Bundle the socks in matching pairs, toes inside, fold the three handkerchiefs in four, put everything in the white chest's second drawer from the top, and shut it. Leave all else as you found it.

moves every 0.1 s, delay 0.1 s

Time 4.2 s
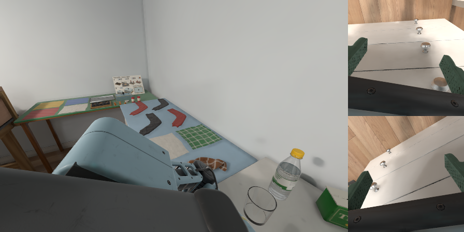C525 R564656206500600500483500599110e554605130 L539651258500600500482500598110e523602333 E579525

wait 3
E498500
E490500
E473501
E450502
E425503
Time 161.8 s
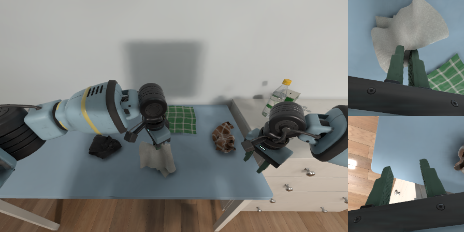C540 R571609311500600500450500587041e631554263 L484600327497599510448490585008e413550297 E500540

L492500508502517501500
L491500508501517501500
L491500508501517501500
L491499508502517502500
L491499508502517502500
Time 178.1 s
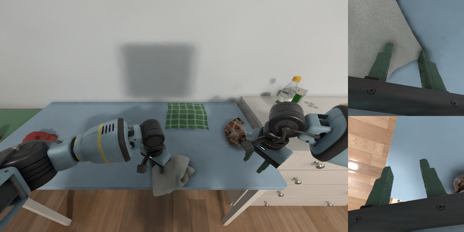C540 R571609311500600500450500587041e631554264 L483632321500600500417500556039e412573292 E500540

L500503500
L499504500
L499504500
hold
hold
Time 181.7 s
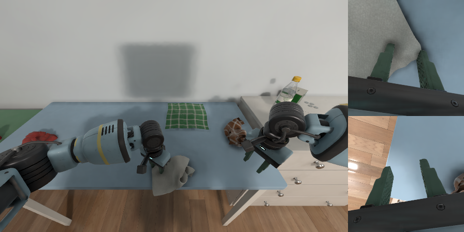C540 R571609311500600500450500587041e631554264 L483633321501600500417501556035e412574291 E500540

hold
hold
L499504500
hold
L499503500
hold
hold
L499504500
hold
hold
L499503500
hold
hold
L499504500
hold
L499503500
hold
hold
L499504500
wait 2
L499503500500499501495
hold
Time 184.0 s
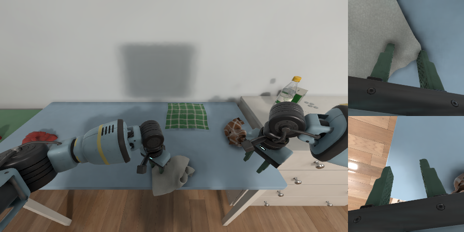C540 R571609311500600500450500587041e631554264 L483633321501600500417501556035e412574291 E500540

L499504500500500501497
hold
L499503500500500501497
hold
hold
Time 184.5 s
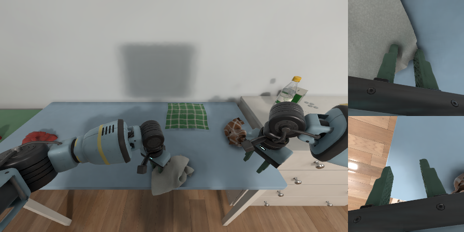C540 R571609311500600500450500587041e631554264 L483633321501600500417501556025e412574291 E500540

hold
L499504500500500500495
hold
hold
L499503500500500501500
L499503500500500501495
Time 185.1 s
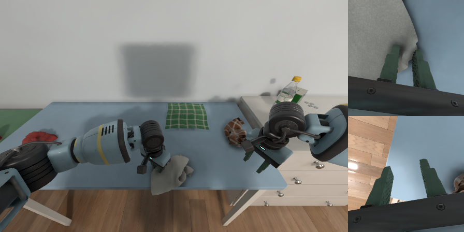C540 R571609311500600500450500587041e631554264 L483633321501600500417501556020e412574291 E500540

hold
L499504500500500501497
hold
L499503501500500501497
hold
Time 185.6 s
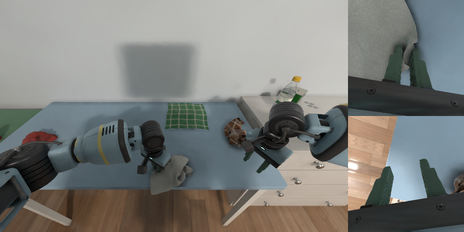C540 R571609311500600500450500587041e631554264 L483633321501600500417500556010e412574291 E500540

hold
L499504500
L499504500500500500497
L498503500500500500505
hold
L499504500
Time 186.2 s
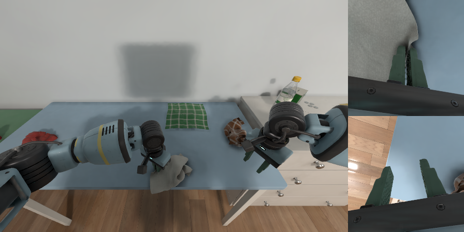C540 R571609311500600500450500587041e631554264 L483633321501600500417500556005e412574291 E500540

L499504500500499501495
L499503500
hold
hold
L499504500
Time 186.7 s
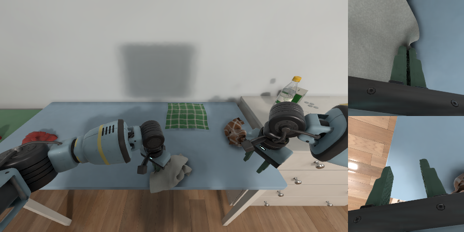C540 R571609311500600500450500587041e631554264 L483633321500600500417500556002e412574291 E500540

hold
hold
hold
L499503500
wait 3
L499504500
hold
hold
L501491503500501500500
L502482505500502500500
L504476506500502500500
L504475506
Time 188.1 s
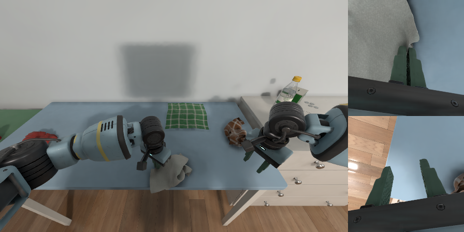C540 R571609311500600500450500587041e631554263 L484628322500600500418500557002e412572292 E500540

L504474507500502501500
L504474507500503500500
L507469509502507497500
L510465511504511495500
L511463512506514494500e501480505
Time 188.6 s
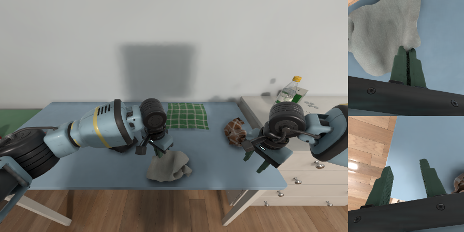C540 R571609311500600500450500587041e631554264 L487612327503600502423501564002e414566295 E500540

L512463512506514493500
L511463512506514493500
L511463511506514493500
L512462512506514494500
L512463511505514493500
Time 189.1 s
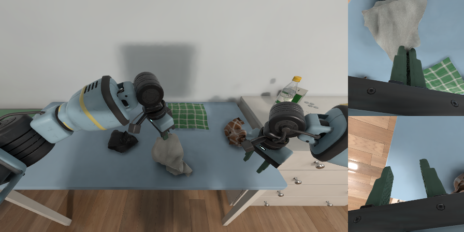C540 R571609311500600500450500587041e631554264 L493592333517598511442501582002e414557297 E500540

L510465510504514492500
L508467509503514491500
L508468508503513491500
L508468507503513491500e500489501
L508468507503514491500
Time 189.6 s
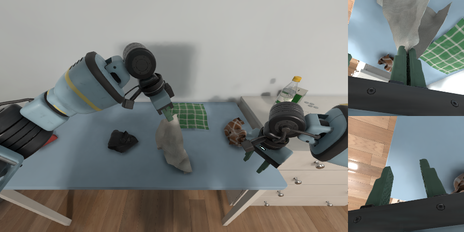C540 R571609311500600500450500587041e631554264 L498574338534593511465502594002e416551297 E500540

L507468507502514491500
L507468507502514490500
L507467507502514490500
L507468507502514491500
L507470506503513492500
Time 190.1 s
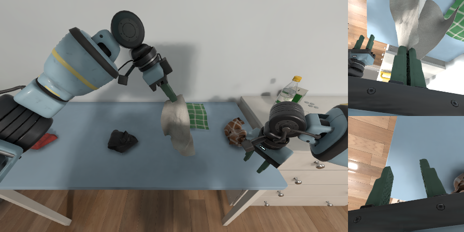C540 R571609311500600500450500587041e631554263 L502556341552585503491502600002e418546298 E500540

L504481503502508494500
hold
hold
hold
hold
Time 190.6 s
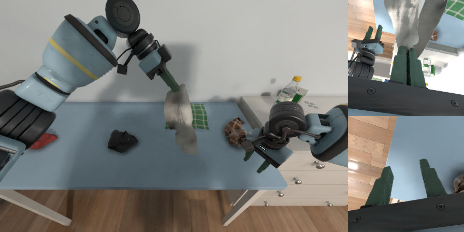C540 R571609311500600500450500587041e631554263 L503549342558582499501500600002e421543299 E500540

hold
hold
hold
hold
hold
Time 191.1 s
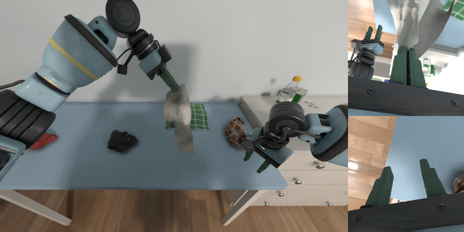C540 R571609311500600500450500587041e631554263 L503550342558582499501500600002e421543299 E500540

hold
hold
hold
hold
hold
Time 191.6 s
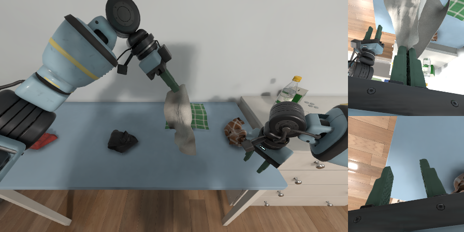C540 R571609311500600500450500587041e631554263 L503550342558582499501500600002e421543299 E500540

hold
hold
hold
hold
hold
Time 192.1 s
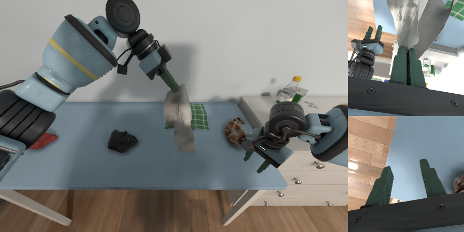C540 R571609311500600500450500587041e631554263 L503550342558582499501500600002e421543299 E500540

hold
hold
hold
hold
hold
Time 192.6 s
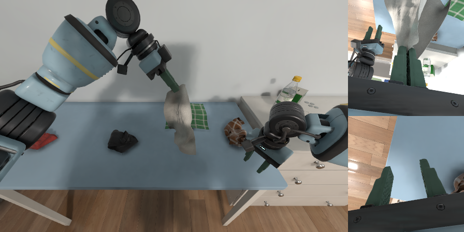C540 R571609311500600500450500587041e631554263 L503550342558582499501500600002e421543299 E500540

hold
hold
hold
hold
hold
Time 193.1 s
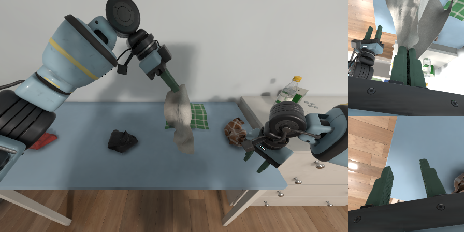C540 R571609311500600500450500587041e631554263 L503550342558582499501500600002e421543299 E500540

hold
hold
hold
hold
hold
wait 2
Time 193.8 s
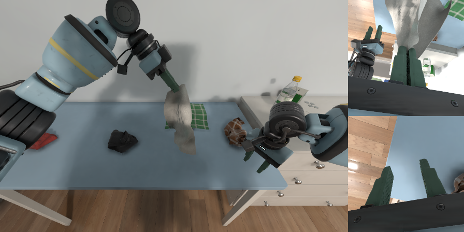C540 R571609311500600500450500587041e631554263 L503550342558582499501500600002e421543299 E500540

hold
hold
hold
hold
hold
hold
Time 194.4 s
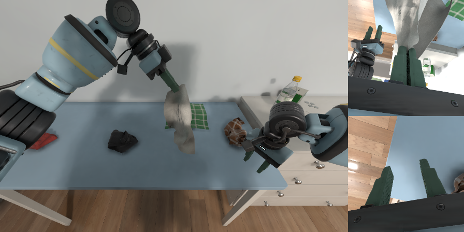C540 R571609311500600500450500587041e631554263 L503550342558582499501500600002e421543299 E500540

R494500506498503507500
R488499512496505513503
R486499515496506516500 L500500501
R486499515496506516500
R486498514496506516500
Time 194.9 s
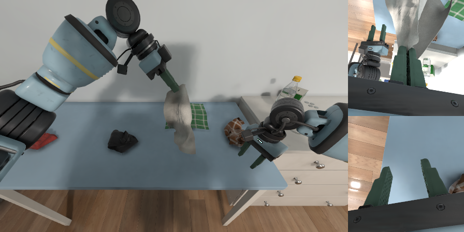C540 R567608316481598496457496590044e631555264 L503550342558582499501500600002e421543299 E500540

R486498515496506516500
R486498515496506516500
R486498515496506516500
R486498515496506516500
R486497515496506516503
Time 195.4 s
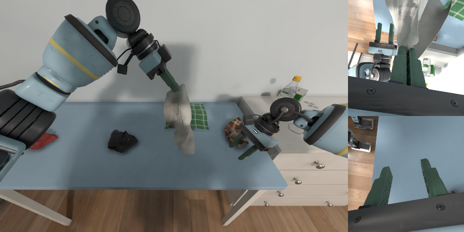C540 R559607324453588492470492595044e629559265 L503549342558582499501500600002e421543299 E500540

R487497515496506516500
R487497516495506516500
R487497516495506516500e493509505
R486496516496506516500
R487496516496506516500
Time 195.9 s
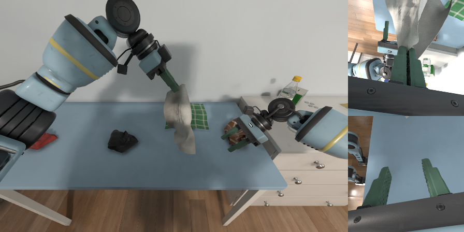C540 R552605333428569492483493598047e626565268 L503550342558582499501500600002e421543299 E500540

R488496515496506516500
R488496516496507516500
R488496516496507516503
R488496516496506516500
R489496515496505515500
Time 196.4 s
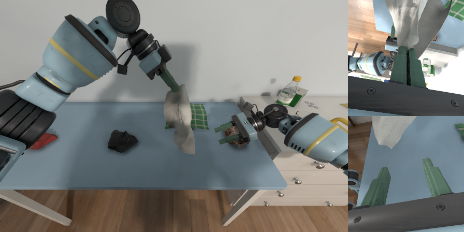C540 R546603341410544498496497600050e621572270 L503550342558582499501500600002e421543299 E500540

R493497510497504509500
hold
hold
hold
R499497503500500507500
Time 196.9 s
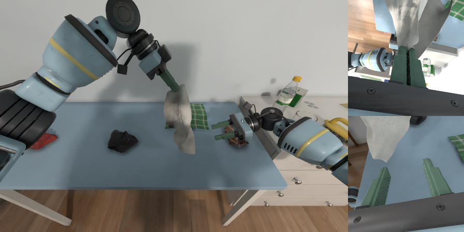C540 R543602345406534501501500600050e617577272 L503550342558582499501500600002e421543299 E500540

R499494506500499513500
R499493507501499516500
R500492508501500516500
R500493508500500516500
R500493507500500514500
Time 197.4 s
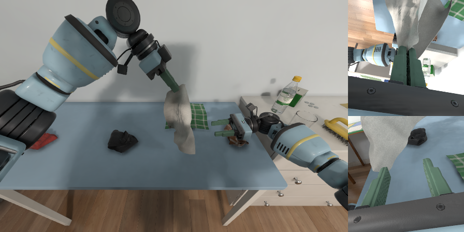C540 R543599348401511500500499600050e612582273 L503550342558582499501500600002e421543299 E500540

R500495504500500509500
hold
R500500500
hold
hold
hold
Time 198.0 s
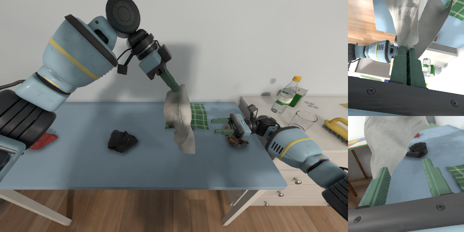C540 R543597350400500500500499600050e608585274 L503550342558582499501500600002e421543299 E500540

L499500500503505501500
L497500500506509501500
L497500501508511501500
L496501501508511502500
L496501501508511502500
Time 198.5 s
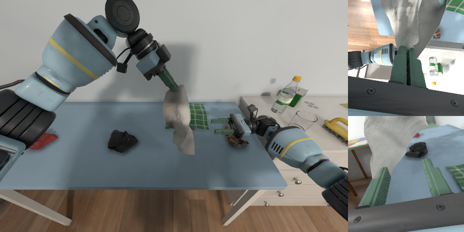C540 R543597350400500500500499600050e608585274 L502550343556583500514491599002e421543299 E500540

L497501500508511501500
L497500500508511501500
L496500501508511502500e497496499
L496500501508511502500
L497501501508511501500
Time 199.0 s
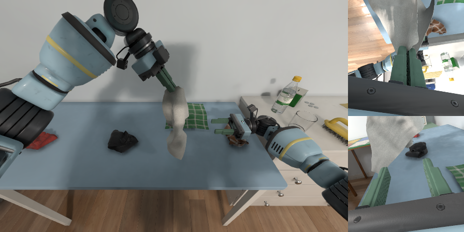C540 R543597350400500500500499600050e608585274 L500550343554584501534478592002e420543299 E500540

L497501501508511501500
L497500501507511501500
L497500501507511501500
L497500501508511501500
L496501501508511502500
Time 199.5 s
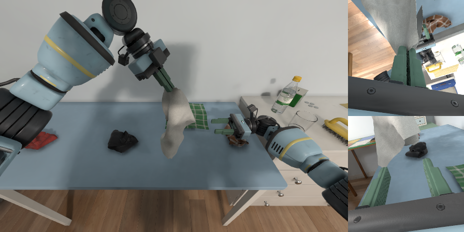C540 R543597350400500500500499600050e608585274 L498550344552585502552467579002e420542299 E500540

L496501500508512502500
L497500501508512501500
L497500501508511501500
L496501501508511501500
L496501501508511501500
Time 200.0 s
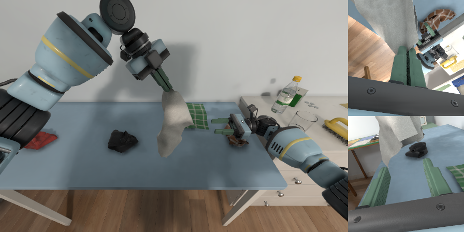C540 R543597350400500500500499600050e608585274 L496550344551586504568457560002e419543298 E500540

L497500501507511501500
L497500501507511502500
L497501501508511502500
L497501500508511501500
L497500500508511501500
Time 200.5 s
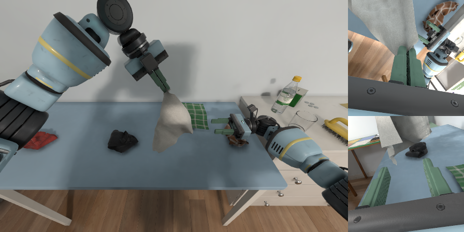C540 R543597350400500500500499600050e608585274 L495551344549587506579452538002e417543298 E500540

L497500501508511501500
L497500501508511501500e496497499
L497501501507510501500
L498500501505506501500
hold
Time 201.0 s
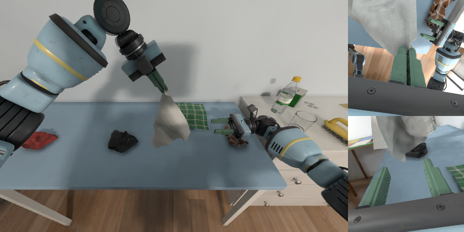C540 R543598350400500500500499600050e607585275 L493551345549587509585450516002e415543298 E500540

L500499500500501500500
hold
L500500500
hold
hold
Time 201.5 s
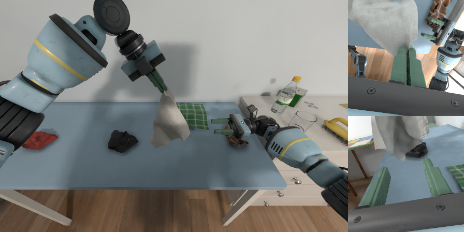C540 R543598350400500500500499600050e607585275 L493551345549587508585450515002e415543298 E500540

hold
hold
hold
hold
hold
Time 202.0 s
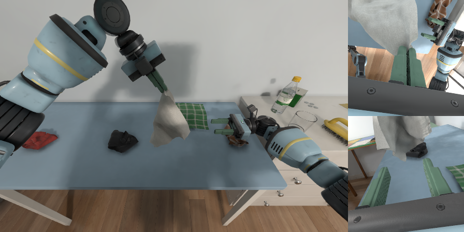C540 R543598350400500500500499600050e607585275 L493551345549587508585450515002e415543298 E500540

hold
hold
hold
hold
hold
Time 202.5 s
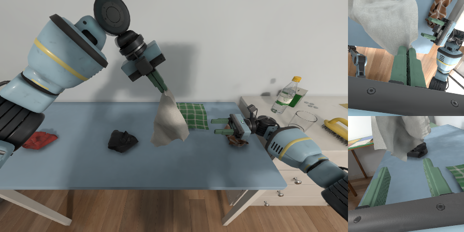C540 R543598350400500500500499600050e607585275 L493551345549587508585450515002e415543298 E500540

hold
hold
hold
hold
hold
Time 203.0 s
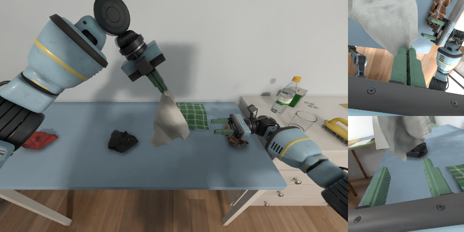C540 R543598350400500500500499600050e607585275 L493551345549587508585450515002e415543298 E500540

hold
hold
R499500498 L501500501503504501500
R499500496500499500500 L502501503505509501500
R499500495 L503501504506512501500
R499500496500498500500 L502501504506511501500
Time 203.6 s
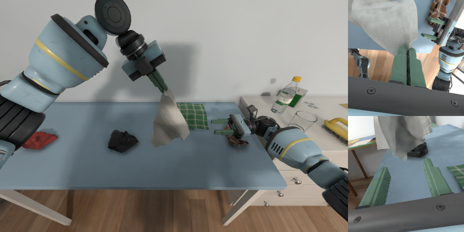C540 R543598349400500500500499600050e608585274 L493552346549587509587451507002e416543298 E500540

R499500496 L502501503507511501500
R499499496500499500500 L502501503507511501500
R499500495 L502501503506511501500
R499500495500499500500 L503501504506511501500
R499500495 L503501504507512501500
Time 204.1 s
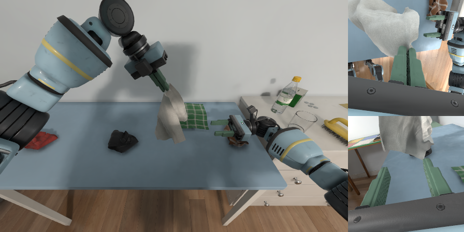C540 R542598347400500497497499600050e609586273 L494552348549587509587453484002e418543298 E500540

R499500495499498500500 L502501504507511501500
R499500495 L502501503506511501500
R498500496500499500500 L502501503506511501500
R499500496500499500500 L502501504506511501500
R499500496 L503501504506511501500
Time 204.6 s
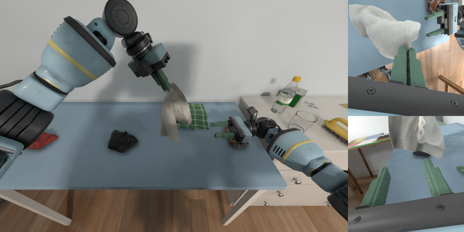C540 R541598344400500495495500600050e610586272 L496553349549587508582458461002e420543299 E500540

R499500495500499500500 L503501503507511501500
R499500495500498500500 L502501503507511501500
R499499496 L502502503506511501500
R499500496500499500500 L502502504506511501500
R499500495500499500500 L502501504506511502500
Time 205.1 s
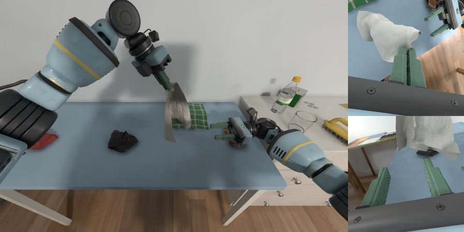C540 R541598342400500493493500600050e610586271 L497553351549587509572465440002e422543299 E500540

R499500495 L502501503506510501500
L502500502504507501500
hold
hold
hold
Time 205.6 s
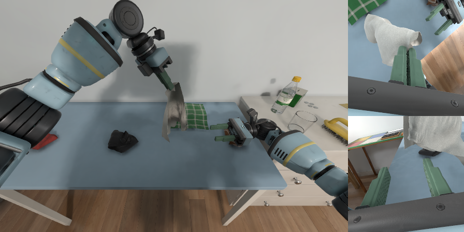C540 R540598340400500492492500600050e611587270 L498554353549587509563472428002e424543299 E500540

hold
hold
hold
hold
hold
